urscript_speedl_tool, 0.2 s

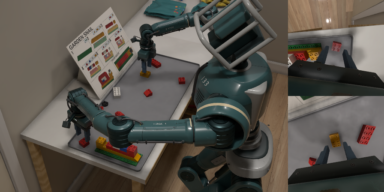R 9 1131 1537, 1 100 0, 45 0 89, 46. L -258 1128 1062, -1 100 -2, -74 0 67, 46. Base. Camera 1188, 0 65 76, 100 1 0

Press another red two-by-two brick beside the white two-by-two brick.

speedl(in_tool([0.000, 0.004, 0.005, 0.01, 0.00, -0.03]), a=5) # right
rq_move(149) # right
speedl(in_tool([0.000, 0.000, 0.000, 0.00, 0.00, 0.00]), a=5) # left
rq_move(149) # left
set_base([0.000, 0.000, 0.00])
